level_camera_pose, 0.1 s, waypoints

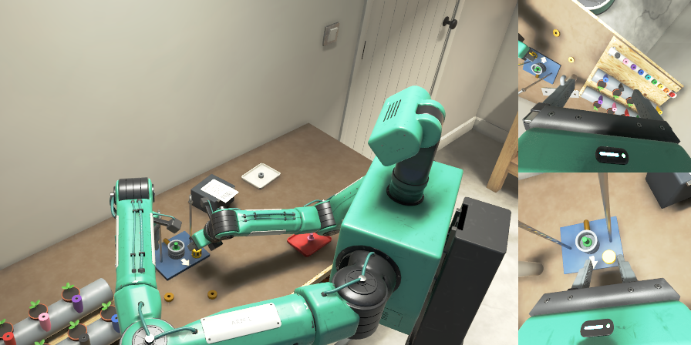R -102 1259 1245, -39 82 42, 74 1 67, 47. L -213 996 916, 0 100 0, -41 0 -91, 110. Base. Camera 1346, 4 61 79, 100 -7 0
R475815561461582542574501567047 L447749479500600500459500409110 B500500500

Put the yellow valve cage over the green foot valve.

R478815561462582543575500566047
